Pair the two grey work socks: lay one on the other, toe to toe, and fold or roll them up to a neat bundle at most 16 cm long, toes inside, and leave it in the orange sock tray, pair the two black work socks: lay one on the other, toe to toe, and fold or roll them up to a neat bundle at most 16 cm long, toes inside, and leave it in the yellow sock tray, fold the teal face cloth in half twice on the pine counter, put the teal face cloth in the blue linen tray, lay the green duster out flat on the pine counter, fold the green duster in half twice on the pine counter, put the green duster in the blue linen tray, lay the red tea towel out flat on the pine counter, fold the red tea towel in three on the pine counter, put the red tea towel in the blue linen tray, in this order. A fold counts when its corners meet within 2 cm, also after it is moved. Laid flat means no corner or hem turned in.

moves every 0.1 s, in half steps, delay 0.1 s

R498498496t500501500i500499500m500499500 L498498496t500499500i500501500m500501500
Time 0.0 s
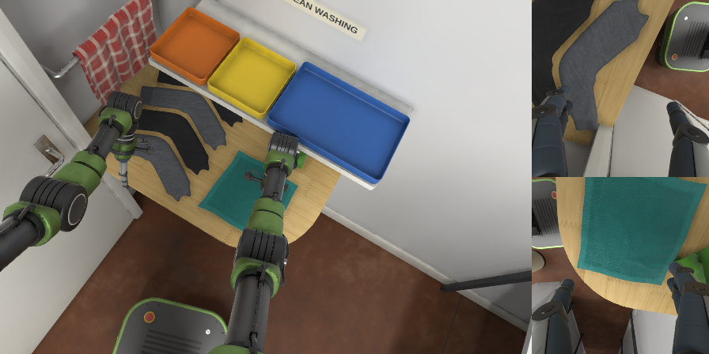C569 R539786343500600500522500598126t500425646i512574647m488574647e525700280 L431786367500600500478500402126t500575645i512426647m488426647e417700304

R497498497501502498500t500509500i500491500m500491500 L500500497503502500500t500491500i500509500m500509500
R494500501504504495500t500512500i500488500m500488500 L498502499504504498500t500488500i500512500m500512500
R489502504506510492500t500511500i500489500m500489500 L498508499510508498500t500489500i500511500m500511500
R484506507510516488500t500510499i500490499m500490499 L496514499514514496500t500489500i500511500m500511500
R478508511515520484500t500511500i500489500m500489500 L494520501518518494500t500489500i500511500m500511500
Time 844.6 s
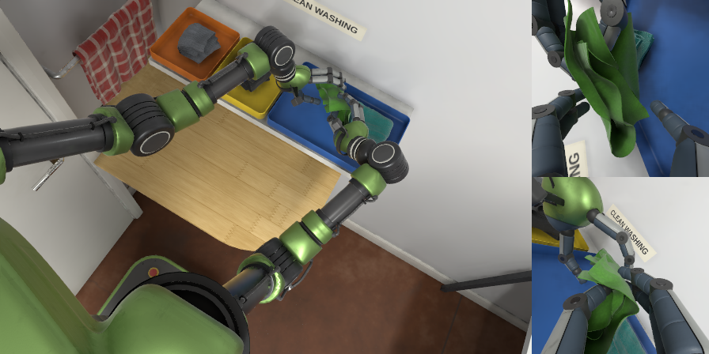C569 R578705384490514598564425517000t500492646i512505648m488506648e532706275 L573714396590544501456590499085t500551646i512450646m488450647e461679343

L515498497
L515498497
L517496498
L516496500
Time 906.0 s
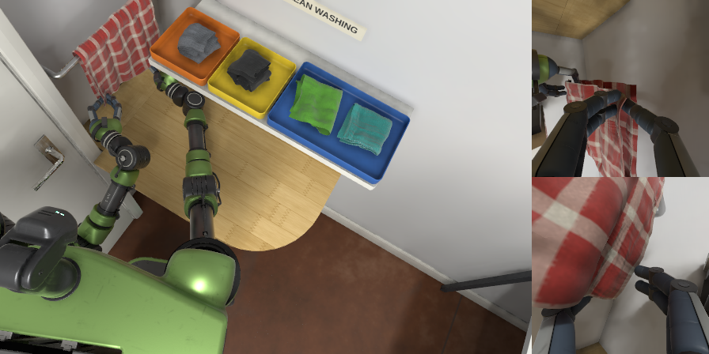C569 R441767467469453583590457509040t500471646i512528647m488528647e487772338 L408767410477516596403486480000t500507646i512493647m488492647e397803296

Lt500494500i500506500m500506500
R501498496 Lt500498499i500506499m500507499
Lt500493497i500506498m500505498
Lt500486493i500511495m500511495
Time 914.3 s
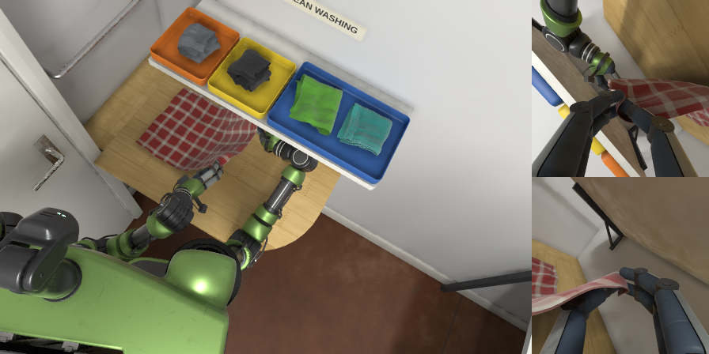C569 R530769414458485589568430521000t500495642i512508645m488506645e520795301 L497768359561526575437574525000t500505646i512496648m488497647e415800292

Re495474493 L497500497e478478492
Re495470493 Le475472493
Re494464492 Le472468490
Re494458492 Le469462490
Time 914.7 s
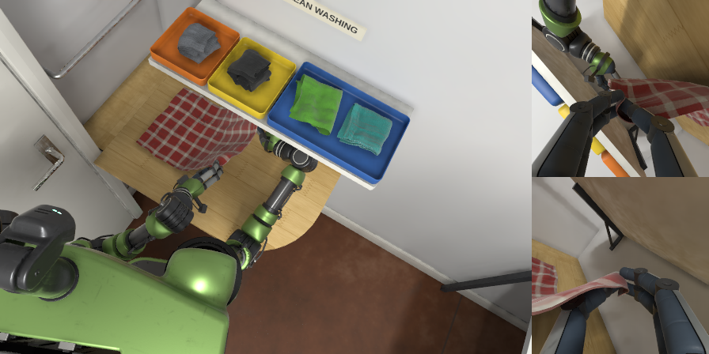C569 R530769414458485589568430521000t500495642i512508645m488506645e519790300 L497768359561526575437574525000t500505646i512496648m488497647e411795290

Re494454492 Le468458489
Re494450492 Le468454489
Re494448492 Le468452489
Re495446493 Le468450489
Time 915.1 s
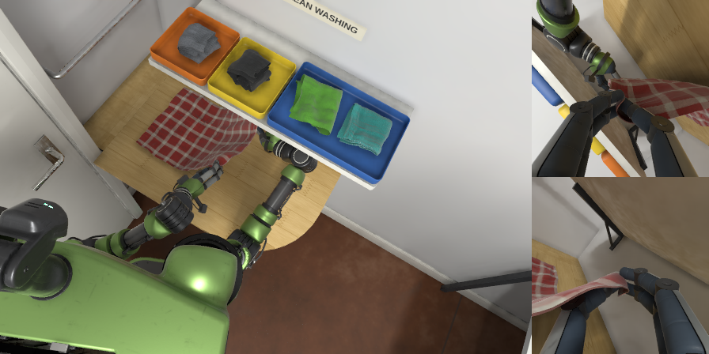C569 R530769414458485589568430520000t500495642i512508645m488506645e518785298 L497768359561526575437574525000t500505646i512496648m488497647e407790289

Re495446493 Le469448490
Re497444495 Le469448490
Re498444496 Le472446490
Re497442497 Le474446491
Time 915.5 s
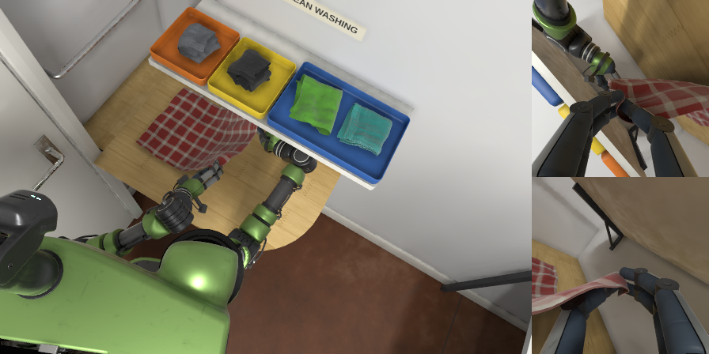C569 R530769414458485589568430520000t500495642i512508645m488506645e517777297 L497768359561526575437574526000t500505646i512496648m488497647e402782288

Re498442499 Le475444493
Re500442500 Le478444492
Re500444500 Le479448494
Re502450501 Le484452495
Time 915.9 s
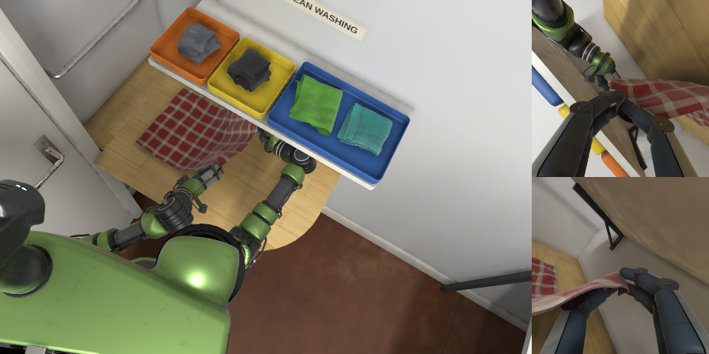C569 R530769414458485589568430520000t500495642i512508645m488506645e517768297 L497768359561526575437574525000t500505646i512496648m488497647e398773286

R498496499e500456503 Le485460496
Re502464504 Le490466497
Re502470504 Le491472498
L498496499
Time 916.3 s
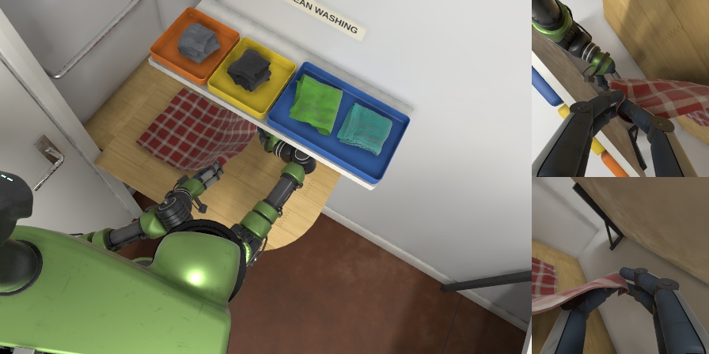C569 R530769414458485589568430520000t500495642i512508645m488506645e517759297 L497769359561526575437574525000t500505646i512496648m488497647e396766285

R497496497
hold
hold
hold
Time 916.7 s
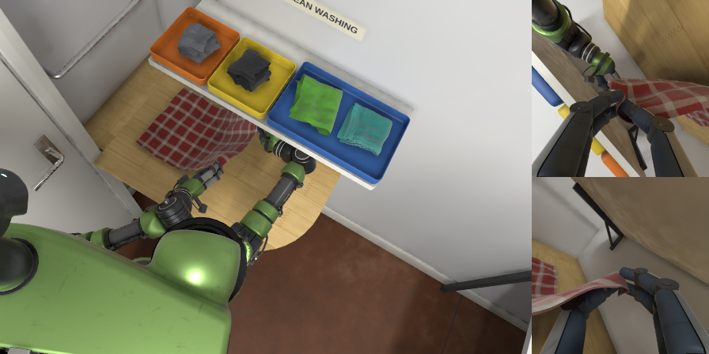C569 R530769414458485589568430520000t500495642i512508645m488506645e517758297 L497768359561526575437574525000t500505646i512496648m488497647e396764285

R494496501 L494498501 B500500499
R487498503500498500500 L489498501 B500498497
R478498508 L483498505501498498500 B499497495
R471498513500496500500 L478498508501496498500 B499495493
R463496517500496500500 L471498510500494500500 B498494491
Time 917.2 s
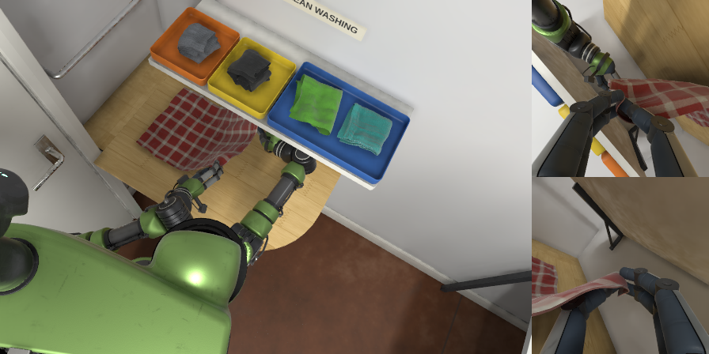C569 R530769414458485589568430520000t500495642i512508645m488506645e518758296 L498768359562526574438574526000t500505646i512496648m488497647e396764285

R452496521500494500500 L463498514500494500500 B498493489
R443498526500494500500 L455498517500494500500 B498492487
R434498531500492500500 L448498522500492500500 B498491484
R425498535500492500500 L441498525500492500500 B497490482
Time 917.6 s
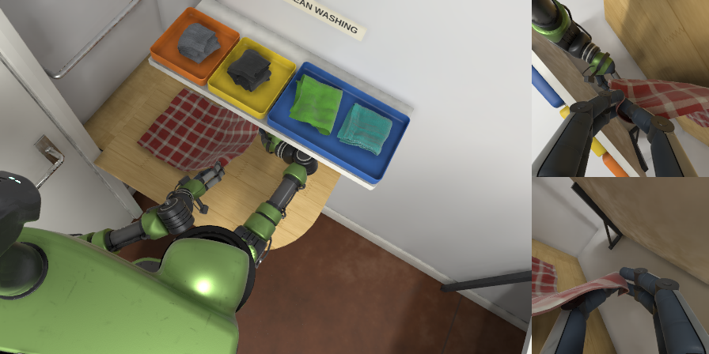C569 R531769413458485590568430520000t500495642i512508645m488506645e521758294 L499768358562526574438574526000t500505646i512496648m488497647e397765285

R420498538500490500500 L437498526500490500500 B497489481
R413496540501490498500 L433498528500490500500 B497488480
R408496544501488498500 L429498530500488500500 B497487479
R402498547500488500500 L424498533500488500500 B496486478
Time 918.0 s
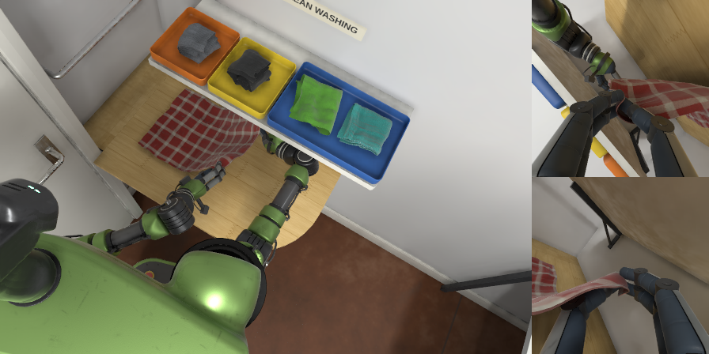C569 R532769413459485590569430520000t500495642i512508645m488506645e524757292 L499768358562526574438574526000t500505646i512496648m488497647e397765284

R396498549500488500500 L420498535500486500500 B496486477
R393498549500488500500 L417498536501486498500 B496486476
R392498551500486500500 L416500537501486498500 B496485475
R389498551500486500500 L414498539501486498500 B496485475
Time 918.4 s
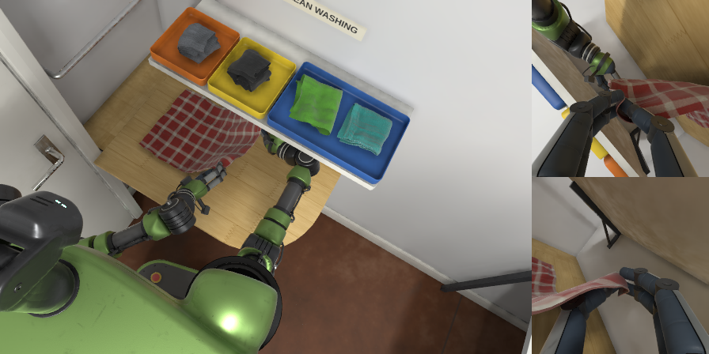C569 R533769413459485590569430519000t500495642i512508645m488506645e529756289 L500768357563526573438574526000t500505646i512496648m488497647e398764282

R390498553500486500500 L416498537500486500500 B496485475
R390498553500488500500 L416498537500486500500 B496485475
R392498554500488500500 L416498537500488500500 B496485476
R394498551500488500500 L418498534500488500500 B496486477
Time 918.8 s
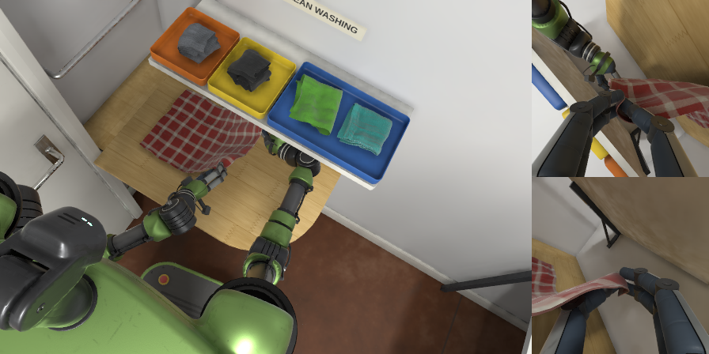C569 R534769412459485590569430519000t500495642i512508645m488506645e536752286 L500768357563526573438574527000t500505646i512496648m488497647e400763277

R397498550500488500500 L421500534500488500500 B496487477
R400498547498488499500 L424498533500488500500 B496487478
R404498545498488499500 L427500533500488500500 B497487479
R412498542498488499500 L432498530500488500500 B497488481
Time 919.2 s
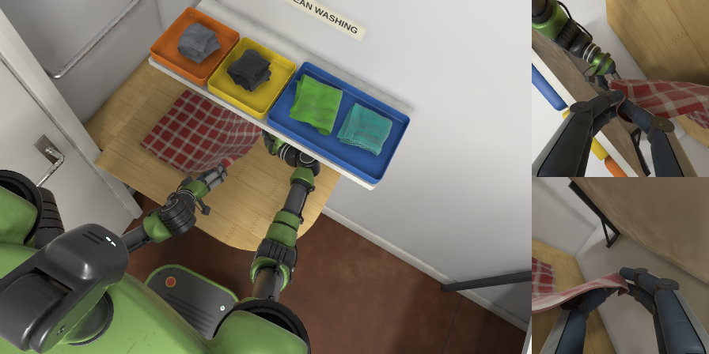C569 R534769412460485590569430519000t500495642i512508645m488506645e539749285 L500768357563526573438574527000t500505646i512496648m488497647e402762273

R419498540500490500500 L437500526500490500500 B497489482
R427498536500492500500 L443498526500490500500 B497491484
R432498533500492500500 L447498521501492498500 B498492486
R442496527 L454498519501492498500 B498493488
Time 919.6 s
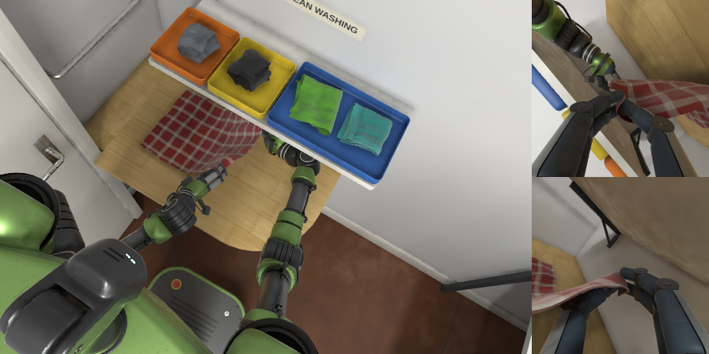C569 R533769413459485590569430519000t500495642i512508645m488506645e543744286 L500768357563526573438574526000t500505646i512496648m488497647e404760268

R450498524500494500500 L461500517 B499493490
R462498518500496500500 L469498513500494500500 B499495492
R469498513500496500500 L478498511 B499496494
R478498508 L485498506 B499498496
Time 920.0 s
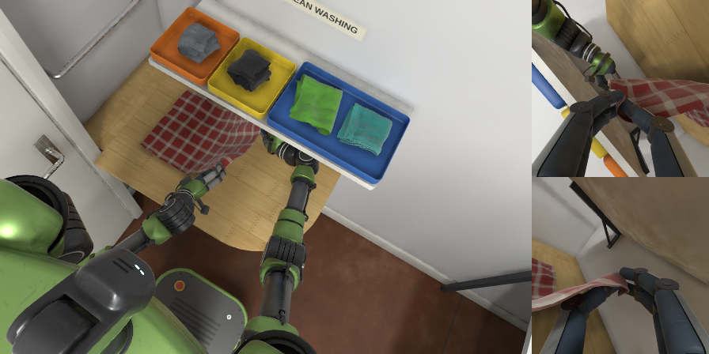C569 R533769413459485590569430519000t500495642i512508645m488506645e544742286 L499768358563526573438574526000t500505646i512496648m488497647e405760265

hold
hold
hold
L498500499
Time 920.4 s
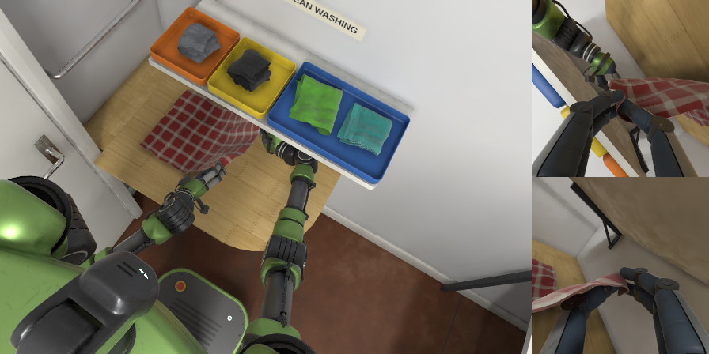C569 R532769413459485590569430520000t500495642i512508645m488506645e544741287 L499768358562526574438574526000t500505646i512496648m488497647e406759264

hold
hold
R505504494500500497500 L505504494497500500500
R510510490498500493500 L512512492496500499500
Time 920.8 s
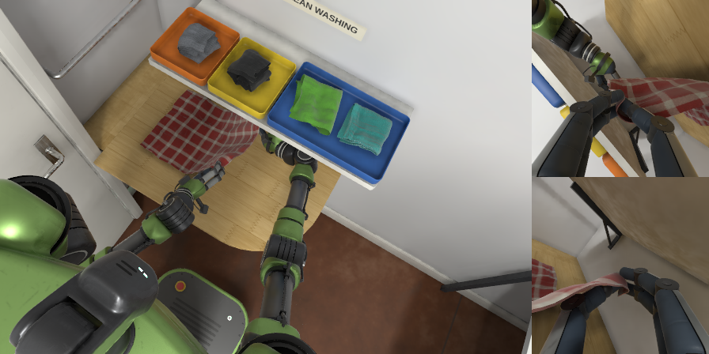C569 R532769414459485590569430520000t500495642i512508645m488506645e544741287 L499768358562526574438574526000t500505646i512496648m488497647e406759264

R523522485494500488500 L521522486488498498500
R532530480491500482500 L528532481484498497500
R541540474489500478500 L537542476480498496500
R547544471486500476500 L544550471477498497500
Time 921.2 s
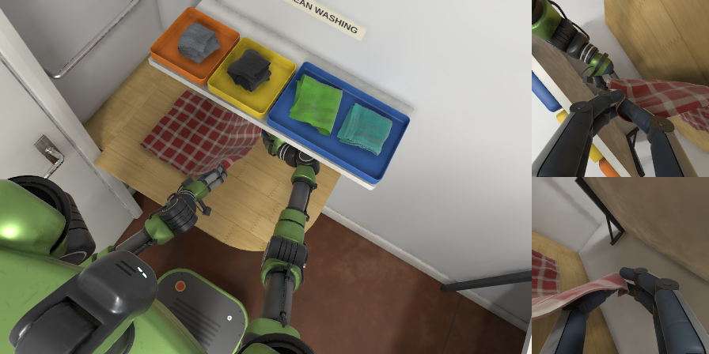C569 R534772412458489590565427521000t500495642i512508645m488506645e545742286 L501771357562529573439576522000t500505646i512496648m488497647e407760266

R549548468486502473500 L548552469475498495500
R552548465484502472500 L549554468474498497500
R553548463486502470500 L549552468474498497500
R552548465484500472500 L549550468474496497500
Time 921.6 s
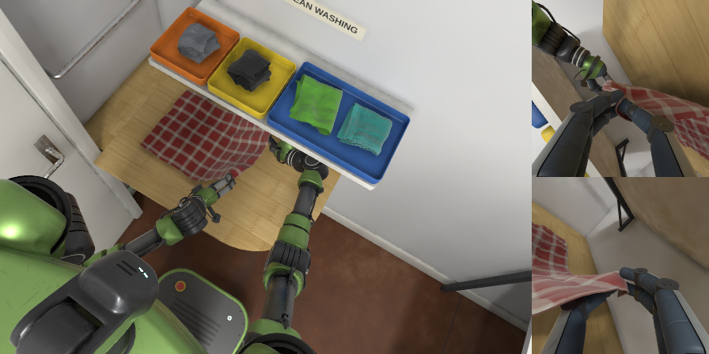C569 R543781407458503591553420528000t500495642i512507645m488506645e547744282 L509781352562538569440579510000t500504646i512496648m488497647e411762271

R553548463484500472500 L548550467474496497500
R553548463484500472500 L549550468474496497500
R553546463484500469500 L549550465475498495500
R553544463483500471500 L549548465477498497500
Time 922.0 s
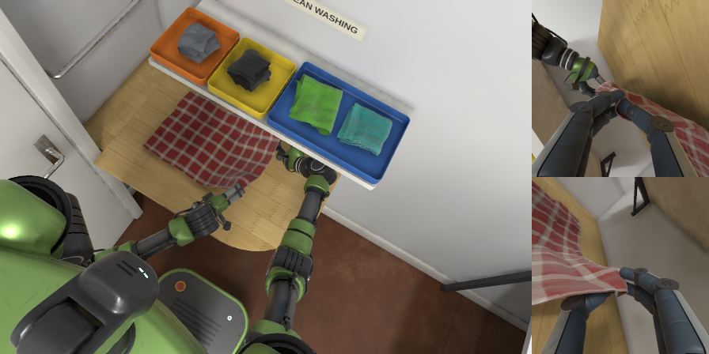C569 R551789402459517590540415534000t500495642i512507645m488506645e549746279 L517789347561546565441581498000t500504646i512496648m488496647e417763275

R553544463483500471500 L549548465477498497500
R553546460481502469500 L549548465478500498500
R553546460481500469500 L547548464478500498500
R554546459481500469500 L547548464480500496500
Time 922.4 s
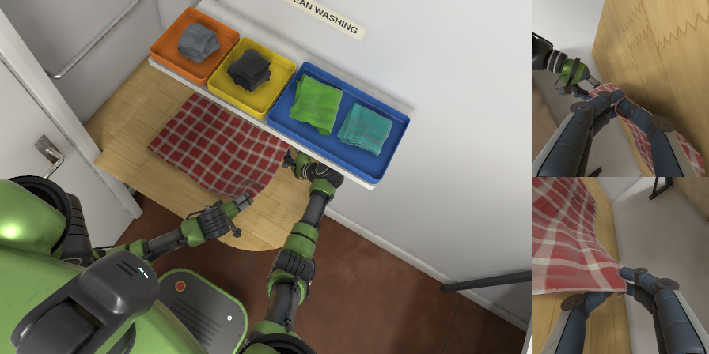C569 R558796397463530588528413541000t500495642i512507645m488506645e550746277 L524796342561551560443581489000t500504646i512496648m488496647e421764277

R554542459481500469500 L547546461480498496500
R552540458480500471500 L549542462480498496500
R554536456480502471500 L547538461480498496500
R554534456480502471500 L549534462480498499500
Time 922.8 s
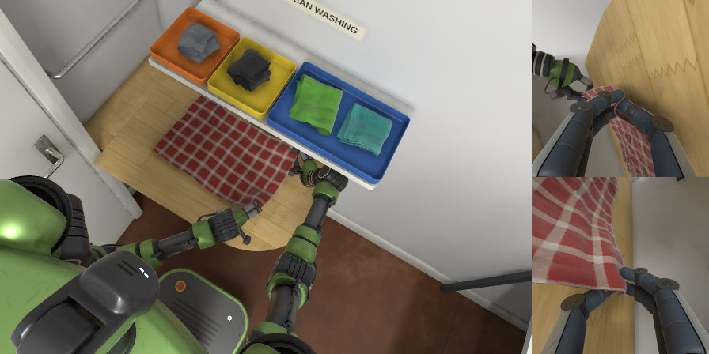C569 R567803390469544584514415550000t500495642i512507645m488506645e550748275 L531803337561557555444580480000t500503646i512496648m488496647e426765280

R555530455481500472500 L548532459482500500500
R556526453483498476500 L551528459483502502500
R558524451485496477500 L550526458483504502500
R558522451485496480500 L550522458485506503500
